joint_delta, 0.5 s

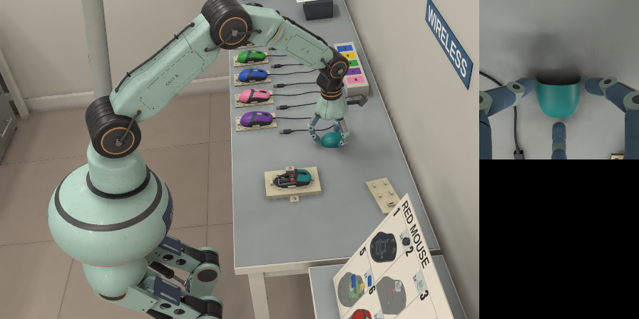R joints -17 44 80 -4 47 141, 539 174 25, 0 0 -100, -53 -85 0, 68, tips 0 -42 147, 36 21 147, -36 21 147. Torso joints 228. Camera 288 -1112 1083, -2 76 -65, 99 -7 -11

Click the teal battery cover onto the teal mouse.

R500504502500493500490t500505500i496498500m505498500
